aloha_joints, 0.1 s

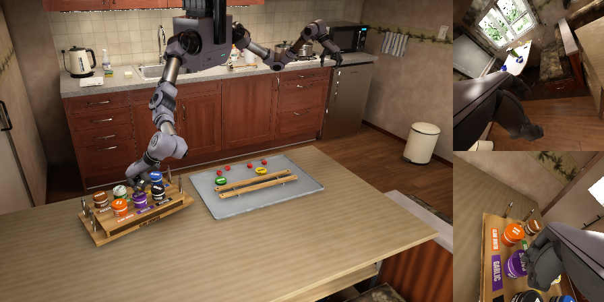R joints 23 48 46 10 -98 113, 307 -775 950, 0 0 -100, -82 -58 0, 0, tips 21 44 80, 20 48 125, 5 44 75, -11 40 66, -27 37 59. L joints 35 44 109 45 -101 14, 539 459 1214, 0 0 -100, -100 -1 0, 66, tips 15 -6 125, 24 -88 125, 5 -87 126, -11 -40 66, -27 -38 59. Torso joints 788. Base. Camera 1163 -1397 1673, -51 71 -48, 81 59 1
[0.603, 0.773, 1.910, 0.783, -1.771, 0.242, 0.69, 0.015, -0.006, 0.125, 0.024, -0.088, 0.125, 0.005, -0.087, 0.126, -0.011, -0.040, 0.066, -0.027, -0.038, 0.059, 0.409, 0.843, 0.810, 0.171, -1.704, 1.977, 0.00, 0.021, 0.044, 0.080, 0.020, 0.048, 0.125, 0.005, 0.044, 0.075, -0.011, 0.040, 0.066, -0.027, 0.037, 0.059, 0.788, 0.000, 0.000, 0.000]

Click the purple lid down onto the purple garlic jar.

[0.605, 0.772, 1.909, 0.782, -1.773, 0.241, 0.69, 0.015, -0.006, 0.124, 0.025, -0.088, 0.125, 0.005, -0.088, 0.125, -0.012, -0.040, 0.065, -0.027, -0.038, 0.059, 0.389, 0.865, 0.864, 0.198, -1.747, 1.980, 0.00, 0.021, 0.044, 0.080, 0.021, 0.054, 0.127, 0.005, 0.044, 0.075, -0.011, 0.040, 0.067, -0.027, 0.037, 0.059, 0.788, 0.000, 0.000, 0.000]
